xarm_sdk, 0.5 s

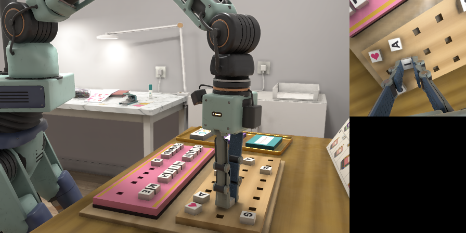R 502 -402 46, -1 0 -100, 62 79 0, 22. Base. Camera 385 -993 307, 4 98 -20, 100 -4 0
arm.set_servo_cartesian([502.2, -401.8, 46.1, -179.8, -0.3, 141.7])
arm.set_gripper_position(134)
base.move(0.0, 0.0, 0.0)

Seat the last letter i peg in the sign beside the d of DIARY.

arm.set_servo_cartesian([500.5, -400.0, 70.7, -179.8, -0.2, 146.1])
arm.set_gripper_position(86)
